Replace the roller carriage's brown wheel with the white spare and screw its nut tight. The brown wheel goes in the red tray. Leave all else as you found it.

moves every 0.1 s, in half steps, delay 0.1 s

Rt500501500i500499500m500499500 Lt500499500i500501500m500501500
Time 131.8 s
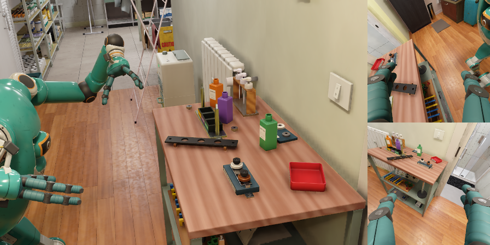C525 R426620425574546549562479425126t500425646i512574647m488574647e344657400 L435627581516558420410541512126t500575645i512426647m488426647e383649652

R509506505505498502500t500509500i500491500m500491500 L500500504504492505500t500491500i500509500m500509500
R522516514514496506500t500512500i500488500m500488500 L496500511511482513500t500488500i500512500m500512500
R536524524523496511500t500511500i500489500m500489500 L493502517519468522500t500489500i500511500m500511500
R549530536531494514500t500508499i500490499m500490499 L494504523525456528500t500491500i500511500m500511500
R558532550536490518500t500507500i500489500m500489500 L492504529527444529500t500493500i500511500m500511500
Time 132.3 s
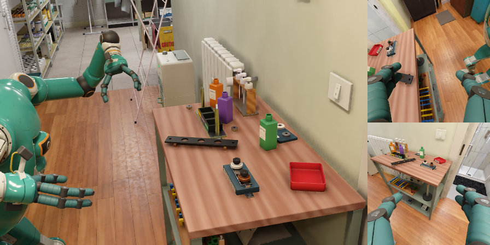C525 R434624430569542559566497425104t500438646i512560647m488560647e348660400 L434628585524571433404527495105t500562646i512440647m488440647e381641657

R566534566537486522500t500506500i500489500m500489500 L490504534532432529500t500494500i500511500m500511500
R568530580535484525500t500506500i500488500m500488500 L490504534530428525500t500494500i500511500m500511500
R567524592531482527500t500507500i500489500m500489500 L491504531528428520500t500494500i500511500m500511500e495420509
R563516601527480527500t500508500i500489500m500489500 L493506528524432513500t500493500i500511500m500511500e490418507
R556510606524480526500t500508500i500488500m500488500 L494506525520438508500t500492500i500511500m500511500e488420503
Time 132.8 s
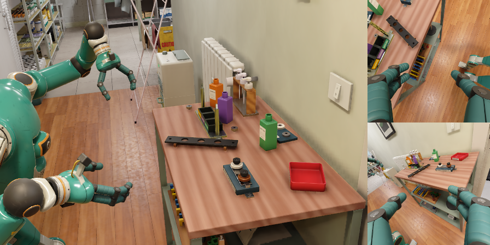C525 R451632454548535581573535441078t500448646i512543647m488543647e365658399 L432630595537590476421517440079t500552646i512456647m488456647e378619662

R549504610518480527500t500508500i500488500m500488500 L494504523515448504500t500491500i500512500m500512500e489436501
R542498613513480527500t500509500i500488500m500488500 L494504519513456500500t500491500i500505500m500505500e497450495
R535492617508480525500t500509500i500489500m500489500 L496502515511464499500t500491500i500505500m500505500e500460496
R527490618503480525500t500510500i500495500m500495500 L497504512509472500500t500491500i500504500m500504500e503474496
R519486616500482522500t500512500i500496500m500496500 L497502508506482499500t500500499i500502500m500502500e502480495
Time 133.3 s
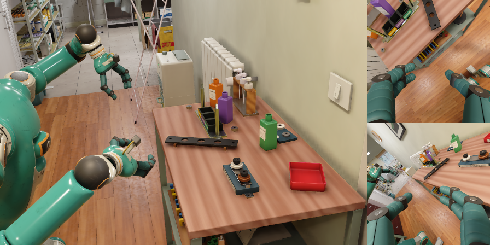C525 R461631485522534591570560460050t500461646i512528647m488528647e391646399 L431631601540592503450525417056t500539646i512467647m488467647e377606661

R510484611496484520500t500512500 Lt500491498i500510498m500510498
R503486606494484519500t500506499i500493499m500493499 L500500500t500495500i500501500m500501500
R499482598490486516500i500499500m500499500e585452541 Lt500495500
R495484594487488515500t500503500e588484557 Lt500498501
R487486600483488515500i500502500e599510580 Lt500499500
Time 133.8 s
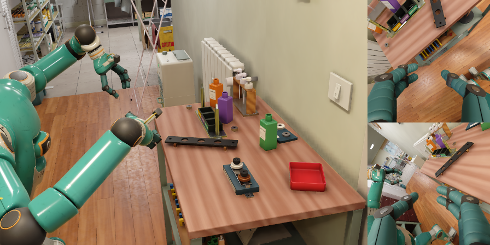C525 R462628513503544590563569465036t500471645i512524647m488524647e415633409 L431631601540591506453526416047t500533645i512469647m488469647e377604660

R481486612478490515500e603502597
R478484618473494513500t500501500
R471486619465498510500
R467494614458504505500
R469498609453512500500
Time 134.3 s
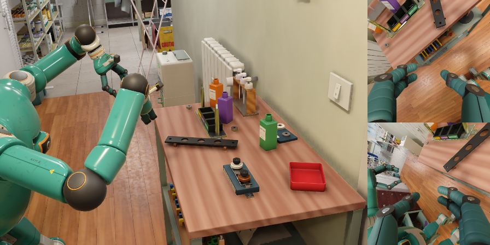C525 R455626544493568573557563447035t500474646i512525647m488525647e441624439 L431631601540591506453526416046t500532645i512469647m488469647e377604660

R476500592454520496500e545414623
R489502568459526489500e523414602
R499500543465528484500e510430584
R506496526472528483500
R512496516479526484500
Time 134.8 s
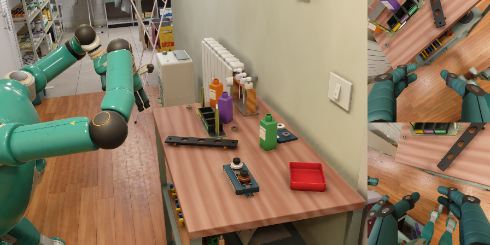C525 R453627560514589543545533417035t500474646i512525647m488525647e447604466 L431631601540591506453526416046t500532645i512469647m488469647e377604660

R513494509483522484500
R512494503487518486500
R512494501493514490500
R507496501496508493500
R504498500
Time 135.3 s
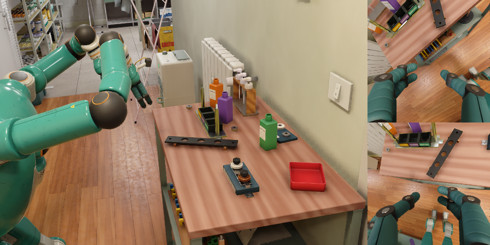C525 R457626561530590530535519408035t500474646i512525647m488525647e446597474 L431631601540591506453526416046t500532645i512469647m488469647e377604661

hold
hold
hold
B503500496
B511501485
B523502471
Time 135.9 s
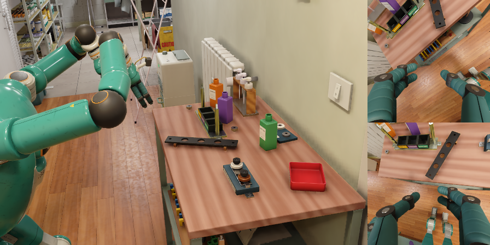C525 R459625559532590529533519407035t500474646i512525647m488525647e447597472 L433630600541591505451526417046t500532645i512469647m488469647e382604660

B534502458
B544502446
B550502437
B555502431
B557502428
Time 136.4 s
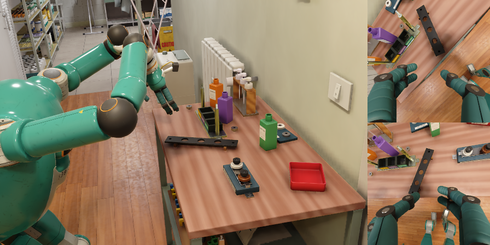C525 R487625538537590522513519403035t500474646i512525647m488525647e457597455 L470631582541591496435526429046t500532645i512469647m488469647e432604653

B557502428
B554502432
B549502438
B543502446
B534502457
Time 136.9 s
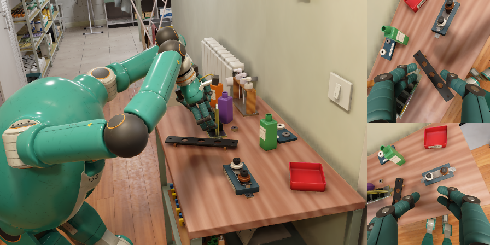C525 R513626505541590512488519402035t500474646i512525647m488525647e463597433 L509631552538591486419526447046t500532645i512469647m488469647e488604630

B523501470
B512501483
hold
hold
hold
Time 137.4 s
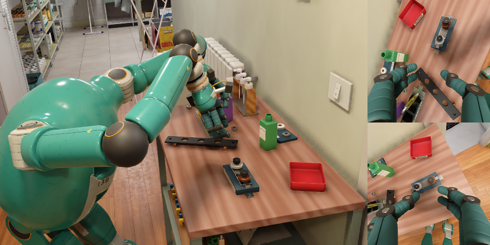C525 R517626496542590510482519403035t500474646i512525647m488525647e463597427 L515631544538591484416526452046t500532645i512469647m488469647e500604623

hold
hold
R500500500
hold
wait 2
R514514502499504507500
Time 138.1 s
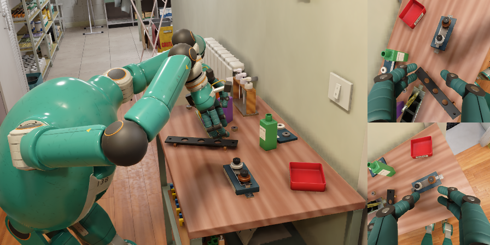C525 R517626496542590510482519403035t500474646i512525647m488525647e463597427 L515631544538591484416526452046t500532645i512469647m488469647e500604623

R529528504501508515500
R539544507500512522500
R546554508498514528500
R548566508497518530500
R543570506497520530500
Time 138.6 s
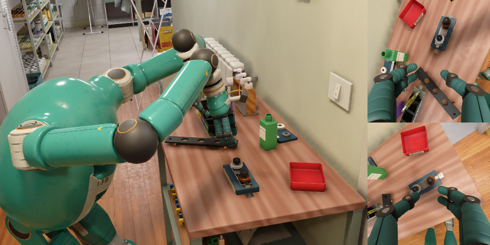C525 R526636498524597506470513406035t500474646i512525647m488525647e471602439 L516631544538591484416526452046t500532645i512469647m488469647e500604623

R531570505494518529500
R520564504494514525500
R512556501497510517500
R506548499499506507500
R504538498499504503500
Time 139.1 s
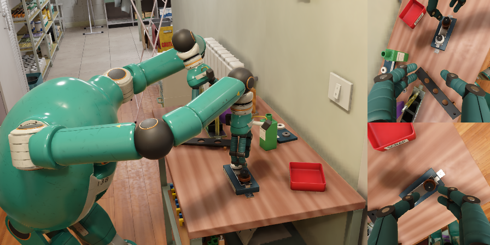C525 R532654499501600501455501411035t500474646i512525647m488525647e475610451 L516631544538591484416526452046t500532645i512469647m488469647e500604623

R503528501499502503500
R501516502
hold
hold
hold
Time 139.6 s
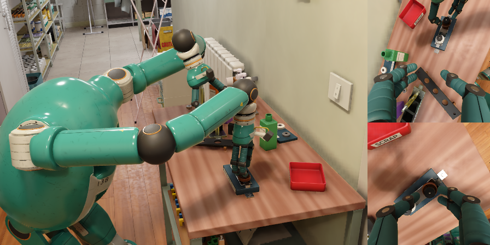C525 R533659499500600500454500411035t500474646i512525647m488525647e476612452 L516631544538591484416526452046t500532645i512469647m488469647e500604623

hold
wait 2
R500504500500506500500t500501500i500499500m500499500
R502510499500512500500i500499500e499498498
R502512499500514500500t500504499i500497499m500496499
R500510500500514500500t500503500i500497500m500497500
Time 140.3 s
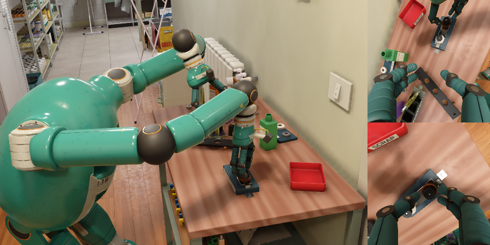C525 R533661498500600500448500415033t500475645i512524646m488524647e476612452 L516631544538591484416526452046t500532645i512469647m488469647e500604623

R500510500500510500500t500507498i500495499m500495499
R500506500500508500500t500501500i500499500m500499500
R500502500
hold
Rt500503501i500497501m500497501
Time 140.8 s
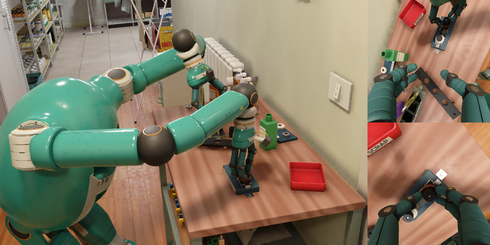C525 R533662499500600500443500418026t500478645i512522646m488521646e476613452 L516631544538591484416526452046t500532645i512469647m488469647e500604623

Rm500496500
Rt500504500i500496500m500495500
Rt500505500i500495500m500494500
Rt500505500i500495500m500495500
Rt500500499i500495500m500499500
Rt500502499i500499499m500498499
Rt500513495i500491497m500490496
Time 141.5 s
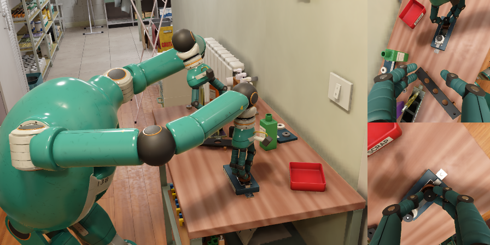C525 R533662498500600500443500418018t500482646i512516647m488516647e476613452 L516631544538591484416526452046t500532645i512469647m488469647e500604623

Rt500525489i500483493m500481492
Rt500532482i500476489m500475488
R500500500500498500500i500477489
R500500500500488500500t500530483
R498500501500476500500
R497500499500456500500t500527486i500480491m500477490
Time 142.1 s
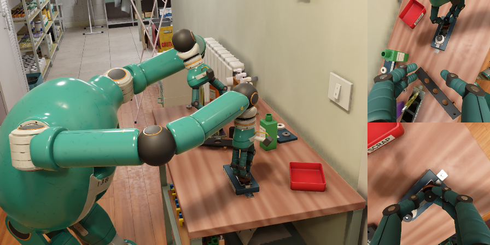C525 R533662499500600500451500413013t500485645i512514646m488515646e476613452 L516631544538591484416526452046t500532645i512469647m488469647e500604623

R497498499500436500500t500522490i500484494m500482493
R499498498500416500500t500523489i500483493
R500498500500400500500t500526486i500481491m500481491e496496495
R499500498500394500500t500527485i500479490m500479490
R499500498500392500500t500528484i500478490m500478490
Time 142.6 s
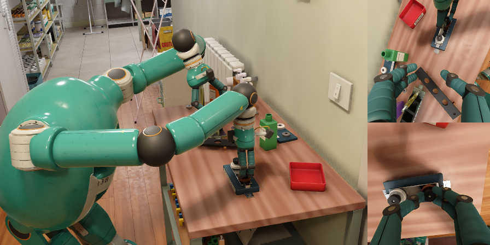C525 R533662499500600500529500404012t500484645i512514646m488514646e476613451 L515631544538591484416526452046t500532645i512469647m488469647e500604623

R499498498500392500500t500530483i500478489m500477489
R499498498500392500500e497496495
R499498498500392500500
R499498498500394500500
R502498499500394500500
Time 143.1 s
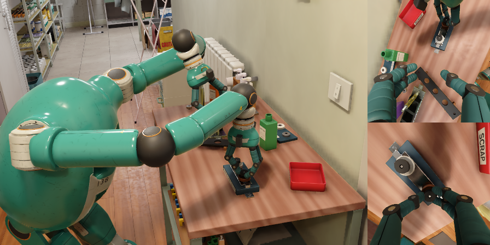C525 R532662498500600500596500474012t500485645i512514646m488514646e476613451 L516631544538591484416526452046t500532645i512469647m488469647e500604623

R502498499500390500500
R502498499499392498500e499494498
R502498499499392498500
R502498499500392500500
R502498499498392501500
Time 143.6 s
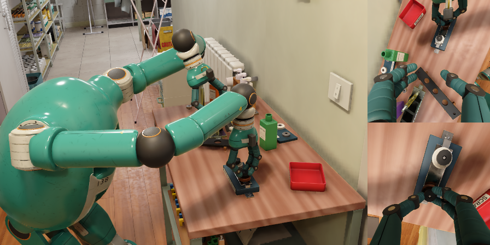C525 R532662498500600501573499569012t500485645i512514646m488514646e476613450 L516631544538591484416526452046t500532645i512469647m488469647e500604623

R503498501498392501500e500494504
R503498501500392500500
R503498501500392500500
R501498502500392500500
R501498502500392500500
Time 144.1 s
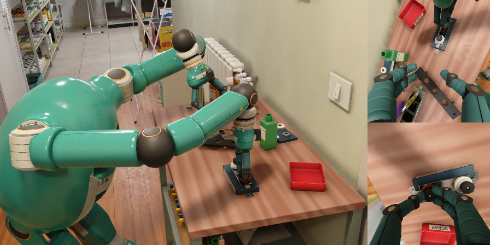C525 R533662498500600501480499598012t500485645i512514646m488514646e476613451 L516631544538591484416526452046t500532645i512469647m488469647e500604623

R501498502499392498500e500494500
R501498502499392498500
R501498502498392501500
R501498502498392501500
R499498503500392500500e500494500
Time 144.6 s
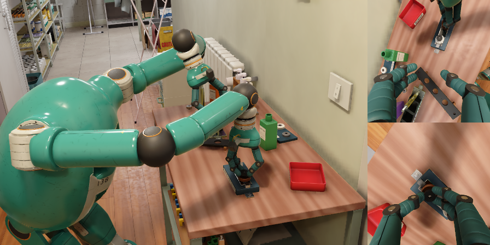C525 R533662498500600500406500534012t500485645i512514646m488514646e476613451 L516631544538591484416526452046t500532645i512469647m488469647e500604623

R499498503500392500500
R499498503499394498500
R498498501499410498500
R498498501500432500500t500523489i500483493m500483493
R500498500500462500500t500508497i500494498m500494498
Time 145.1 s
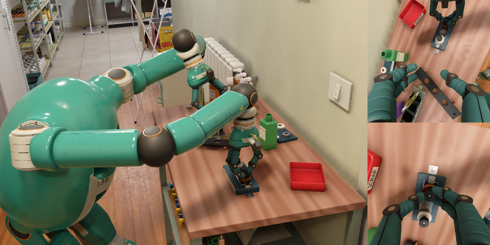C525 R533662498500600501414500450012t500485645i512514646m488514646e476613451 L516631544538591484416526452046t500532645i512469647m488469647e500604623

R500498500500486500500t500499500i500501500m500501500
Rt500498500i500502500m500502500
Rt500497500i500502500m500503500
Rt500497500i500503500m500504500
Rt500495500i500505500m500506500
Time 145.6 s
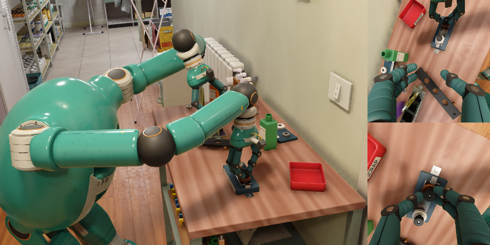C525 R533662498500600501417500444020t500481645i512518647m488517647e476613451 L516631544538591484416526452046t500532645i512469647m488469647e500604623

Rt500497500i500505500
Rt500498500i500503500m500503500
R500500500500504500500
R500500500500528500500
R500500500500554500500e500494500
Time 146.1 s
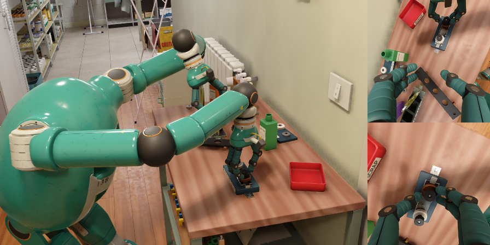C525 R533662498500600501412500452027t500477645i512522647m488522647e476613451 L516631544538591484416526452046t500532645i512469647m488469647e500604623

R499500498500578500500
R501500497500594500500
R499502498500602500500
R500500500500602500500e497498499
R500498500502602499500
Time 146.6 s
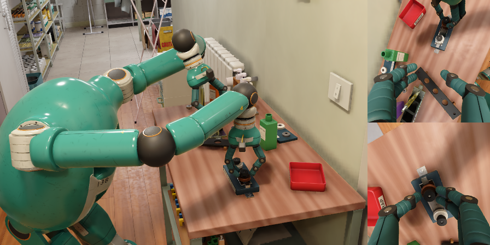C525 R533662498500600500406500535028t500477645i512522647m488522647e476613451 L516631544538591484416526452046t500532645i512469647m488469647e500604623

R499498498502602499500
R499502498501602502500
R500500500500602500500e501496502
R498502501500604500500
R499500498502602499500
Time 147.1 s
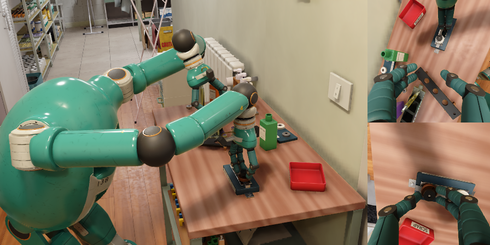C525 R533662498500600500476500597028t500477645i512522647m488522647e476613451 L516631544538591484416526452046t500532645i512469647m488469647e500604623

R499500498502602499500e502498499
R498500501500602500500
R498498501500602500500
R498500501503602501500
R498500501502602499500e502496499
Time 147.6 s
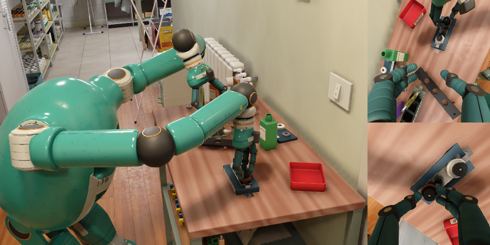C525 R532662498500600500566499575028t500477645i512522647m488522647e476613450 L516631544538591484416526452046t500532645i512469647m488469647e500604623

R498500501500604500500
R501500502500604500500
R501500502502602499500
R501500502502602499500e500496500
R500500500500602500500
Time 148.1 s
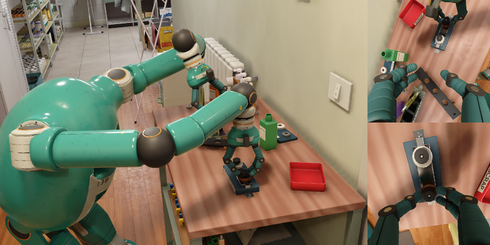C525 R532662498500600500599500488028t500477645i512522647m488522647e476613451 L516631544538591484416526452046t500532645i512469647m488469647e500604623

R500500500500602500500
R499500503503602501500
R501500502502602499500e500498500
R501500502500602500500
R501498502500602500500
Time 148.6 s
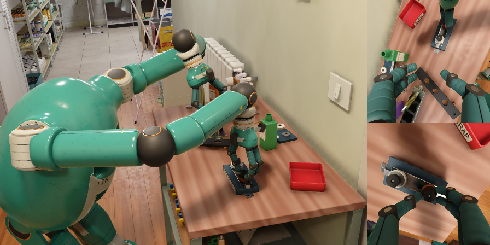C525 R533662499500600500546500411028t500477645i512522647m488522647e476613451 L516631544538591484416526452046t500532645i512469647m488469647e500604623

R500500500500602500500
R502500499502602499500e503496501
R502500499502600499500t500504500i500496500m500496500
R502500499500586500500t500505500i500495500m500495500
R500500500500568500500t500505500m500495500
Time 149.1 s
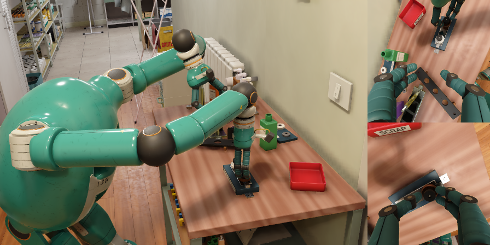C525 R533662499500600500457500410022t500480645i512519647m488519647e476613451 L516631544538591484416526452046t500532645i512469647m488469647e500604623

R500500500500538500500t500505500i500495500m500495500
R502500499500512500500t500505500i500495500m500495500
Rt500500499i500495500m500495500
R500500500500500500500t500503499i500498499m500497499
Rt500511496i500493497m500492497
R500500500500496500500t500518492i500488494m500487494
